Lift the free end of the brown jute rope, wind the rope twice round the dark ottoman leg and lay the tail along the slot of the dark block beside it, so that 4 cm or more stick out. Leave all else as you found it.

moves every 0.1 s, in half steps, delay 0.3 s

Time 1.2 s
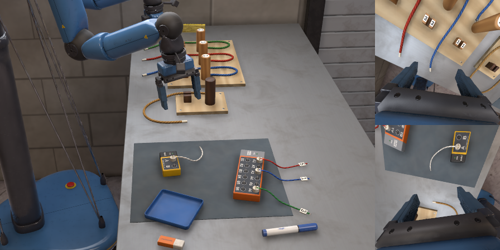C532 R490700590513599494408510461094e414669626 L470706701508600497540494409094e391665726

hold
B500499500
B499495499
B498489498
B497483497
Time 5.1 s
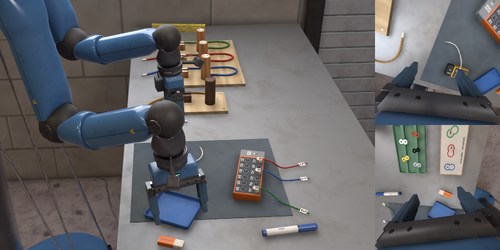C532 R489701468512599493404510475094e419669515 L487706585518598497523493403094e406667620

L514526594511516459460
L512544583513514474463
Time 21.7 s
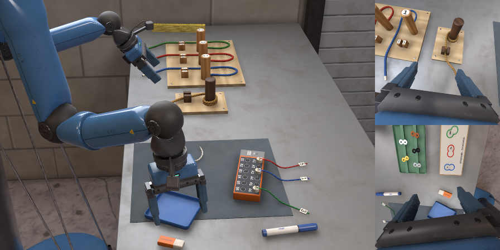C532 R489700469512599493404510475094e419669515 L470706651561579511507508401094e358668626

hold
hold
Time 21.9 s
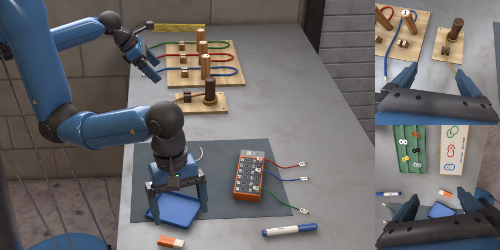C532 R489700469512599493404510475094e419669515 L471706651561579510507508401094e358668626

hold
hold
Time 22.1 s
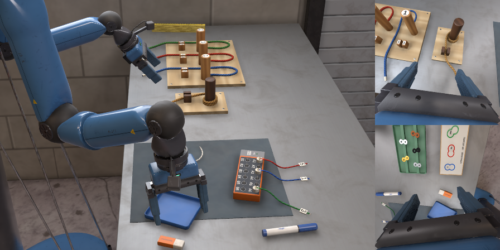C532 R489700469512599493404510475094e419669515 L471706651561579511507508401094e358668626

hold
hold
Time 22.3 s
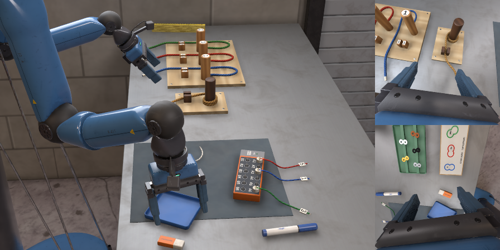C532 R489700469512599493404510475094e419669515 L471706651561579511507508401094e358668626

hold
hold
hold
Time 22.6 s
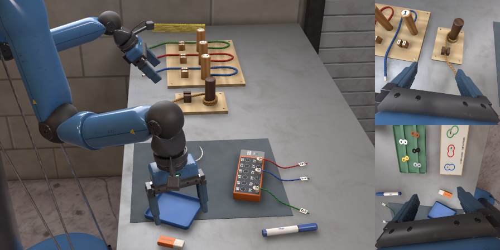C532 R489700469512599493404510475094e419669515 L471706651561579511507508401094e358668626

hold
hold
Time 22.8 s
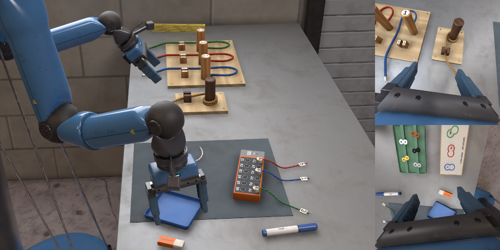C532 R489700469512599493404510475094e419669515 L471706651561579511507508401094e358668626

hold
hold
